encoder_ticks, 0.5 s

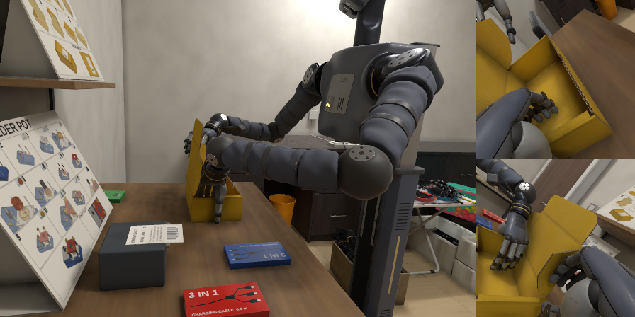R joints 14 44 -21 108 92 -43 -47, 511 -143 899, 29 48 -83, 43 71 56, 29, tips 15 24 124, 20 67 125, 4 69 125, -12 70 121, -27 71 109. L joints 49 35 -66 92 82 -60 -44, 491 63 796, 1 -2 -100, -6 100 -2, 70, tips 15 -4 124, 21 -90 125, 4 -89 125, -13 -89 121, -28 -91 108. Torso joints 680. Base. Camera 621 859 1133, -23 -95 -22, -97 22 5
2211,2550,1809,3278,3099,1556,1513,29,15,24,124,20,67,125,4,69,125,-12,70,121,-27,71,109,2606,2446,1302,3097,2982,1371,1553,70,15,-4,124,21,-90,125,4,-89,125,-13,-89,121,-28,-91,108,680,0,0,2048

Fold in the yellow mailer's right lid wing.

2154,2462,1799,3439,2538,1541,2018,31,15,24,124,22,72,126,4,69,125,-12,70,121,-27,72,109,2608,2439,1291,3082,2970,1363,1558,68,15,-6,125,21,-87,125,3,-88,126,-13,-83,121,-28,-85,109,679,0,0,2048
